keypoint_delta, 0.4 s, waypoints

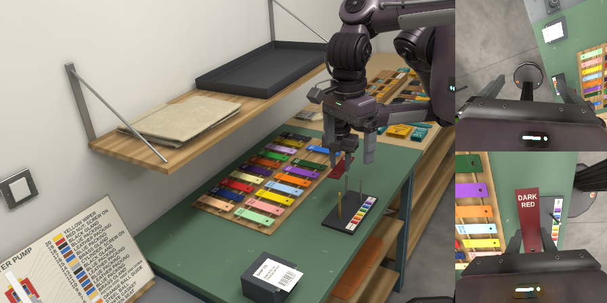R 290 758 1232, 1 100 1, 82 0 -57, 39. L 203 441 790, 0 100 0, -45 0 89, 110. Base. Camera 909, -6 47 88, 99 13 0

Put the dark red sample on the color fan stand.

R506499433509499495491499502 L500500500500500500500500500 B500500500
